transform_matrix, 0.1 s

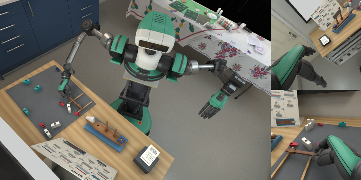R 341 -458 45, 29 57 -77, 89 -45 1, 0, tips 15 36 124, 16 56 126, 7 43 69, -10 40 61, -21 40 55. L 297 412 364, 0 0 -100, -87 49 1, 96, tips 15 12 123, 21 -106 124, 4 -106 125, -13 -107 122, -28 -104 102. Base. Camera 894 -8 1146, -59 -1 -81, -25 95 17
right matrix: 0.341 0.894 0.291 0.341 0.689 -0.449 0.570 -0.458 0.640 0.006 -0.769 0.045; gripper: 0.000; thumb: 0.015 0.036 0.124; index: 0.016 0.056 0.126; middle: 0.007 0.043 0.069; ring: -0.010 0.040 0.061; little: -0.021 0.040 0.055
left matrix: -0.493 -0.870 -0.004 0.297 -0.870 0.493 0.004 0.412 -0.002 0.005 -1.000 0.364; gripper: 0.096; thumb: 0.015 0.012 0.123; index: 0.021 -0.106 0.124; middle: 0.004 -0.106 0.125; ring: -0.013 -0.107 0.122; little: -0.028 -0.104 0.102
base: 0.000 0.000 0.000

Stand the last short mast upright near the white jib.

right matrix: 0.340 0.894 0.292 0.341 0.688 -0.448 0.571 -0.458 0.641 0.007 -0.768 0.050; gripper: 0.001; thumb: 0.016 0.046 0.122; index: 0.018 0.047 0.123; middle: 0.007 0.043 0.066; ring: -0.010 0.040 0.059; little: -0.021 0.040 0.053
